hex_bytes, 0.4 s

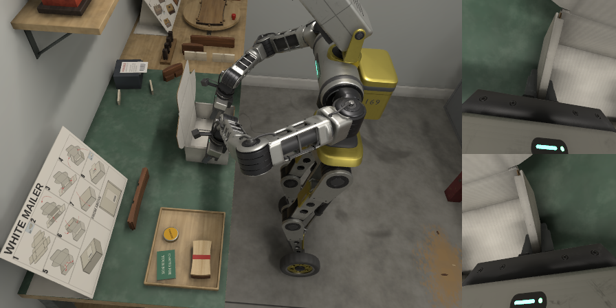R -37 1056 1080, -33 94 3, 9 0 100, 9. L -57 1058 850, -36 93 4, 10 0 100, 9. Base. Camera 1082, 3 77 64, 100 -4 0

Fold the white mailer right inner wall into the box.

7F08018B8803894802EC7800800800800800800F56800800800
